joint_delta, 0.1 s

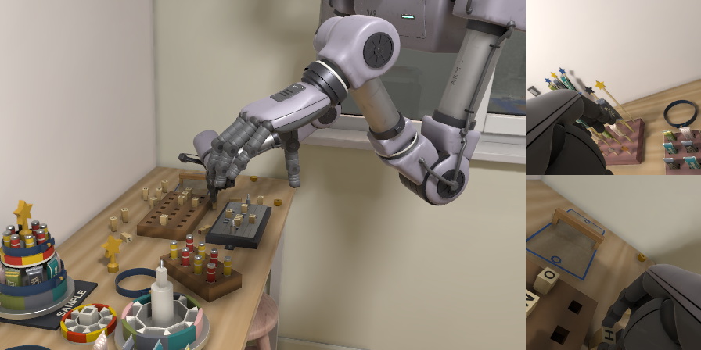R joints -3 15 68 -18 -87 127, 279 -509 48, -1 -5 -100, -57 -82 5, 5, tips 15 32 124, 22 59 125, 5 43 74, -11 40 65, -27 38 59. L joints 3 -5 138 -3 -94 -3, 439 260 394, 17 0 -99, -99 0 -17, 96, tips 15 12 123, 26 -105 124, 5 -106 125, -16 -106 122, -40 -102 103. Torso joints 749. Base. Camera 663 859 620, -34 -88 -33, -94 35 5

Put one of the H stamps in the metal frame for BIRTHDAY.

R476513578515446486495t502514496i499488496m500500497r500500497l500500497 B500500500
